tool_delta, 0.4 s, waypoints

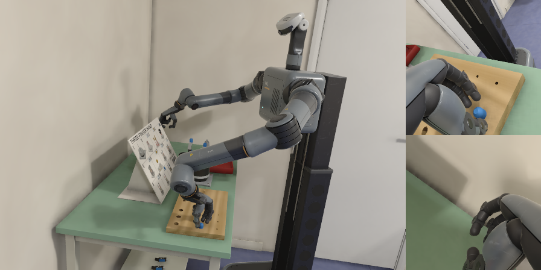R -163 510 1792, 1 100 0, -99 1 16, 7, tips 17 30 107, 25 63 109, 6 44 75, -13 40 67. L 47 633 1031, 1 100 0, -61 1 -79, 28, tips 17 -25 124, 26 -69 125, 6 -69 125, -13 -40 67. Base. Camera 679, 2 29 96, 100 -8 0

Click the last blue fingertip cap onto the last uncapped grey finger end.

R500500500500500500499t500500500i499499501m500500500r500500500 L500501508500500500499t500499500i500500500m500500500r500500500 B500500500
